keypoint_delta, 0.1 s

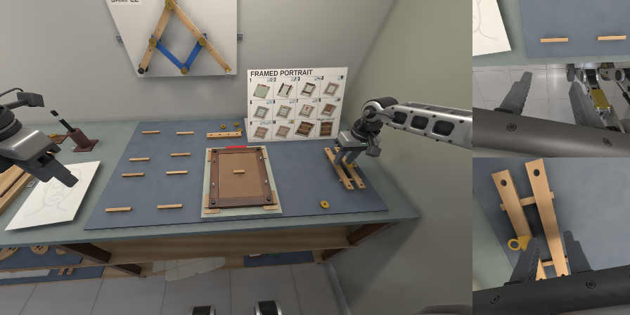R 383 462 401, 0 100 0, -100 0 -6, 34. L -377 295 208, 0 100 0, 98 0 -20, 52. Base. Head -3 48. Camera 525, 0 74 67, 100 0 0

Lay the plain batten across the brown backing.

R499511502 L500500500
